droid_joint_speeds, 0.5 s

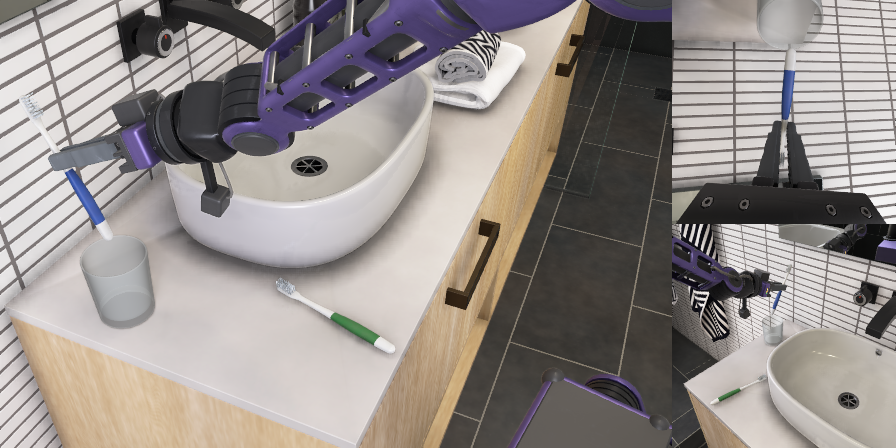R joints -35 46 -26 90 -17 -22 41, 762 229 202, 89 26 -39, -23 97 12, 8. Torso joints 58. Camera 177 585 602, 44 -65 -62, -83 -56 0

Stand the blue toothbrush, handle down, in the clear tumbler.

[-0.05, 0.21, -0.05, 0.05, 0.21, -0.24, -0.08, 1.00, 0.000]
